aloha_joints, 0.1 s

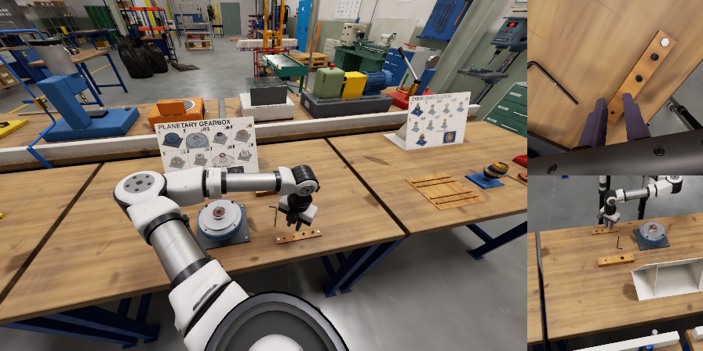R joints -60 95 94 132 89 83 -48, 600 -39 60, 2 -1 -100, -41 -91 0, 21. Torso joints 690. Base. Camera 252 13 607, 72 12 -68, 16 -99 0
[-1.046, 1.666, 1.633, 2.307, 1.562, 1.444, -0.836, 0.19, 0.690, 0.000, 0.000, 0.000]

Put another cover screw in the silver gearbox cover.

[-0.940, 1.655, 1.657, 2.299, 1.564, 1.444, -0.933, 0.19, 0.690, 0.000, 0.000, 0.000]
